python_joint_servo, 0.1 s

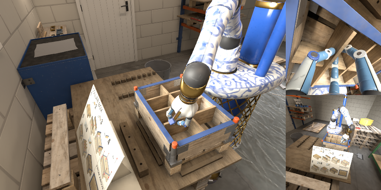R joints -30 45 6 79 -16 65 133, 512 251 337, -2 -22 -97, -1 -97 22, 17, tips 0 -3 146, 17 15 150, -17 16 150. Torso joints 586. Base. Camera 802 624 823, -28 -75 -60, -92 38 -4
arm.servo_j([-0.523, 0.787, 0.107, 1.386, -0.274, 1.136, 2.323])
arm.gripper.move(0.017)
arm.move_thumb(0.000, -0.003, 0.146)
arm.move_index(0.017, 0.015, 0.150)
arm.move_middle(-0.017, 0.016, 0.150)
torso.move(0.586)
base.move(0.000, 0.000, 0.000)

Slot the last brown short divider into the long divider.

arm.servo_j([-0.524, 0.803, 0.104, 1.392, -0.275, 1.111, 2.326])
arm.gripper.move(0.001)
arm.move_thumb(0.000, 0.014, 0.135)
arm.move_index(0.013, 0.002, 0.146)
arm.move_middle(-0.013, 0.004, 0.146)
